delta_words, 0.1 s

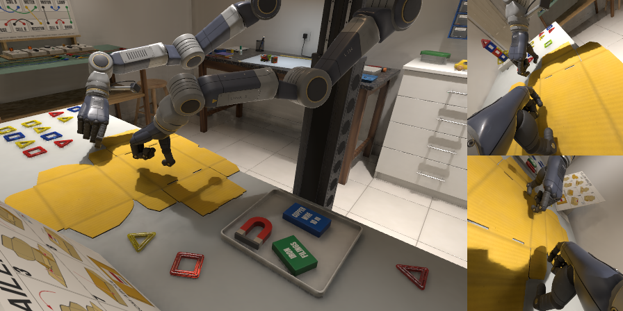R -380 385 767, -22 96 -15, 35 -7 -93, 30, tips 16 16 107, 16 78 108, 6 44 74, -10 40 66, -22 39 60. L -194 386 673, -1 100 0, 91 1 -42, 30, tips 16 -16 107, 16 -78 107, 6 -44 74, -10 -41 66, -22 -39 60. Base. Camera 1209, 1 47 88, 100 -3 0

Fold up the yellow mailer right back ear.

R right 0 tipaway 0 close 1t500500500i500500500m500500500r500500500l501500500 L down 20 tipaway 0 open 1t500500500i499500500m500500500r500501500l500500500 B500500500
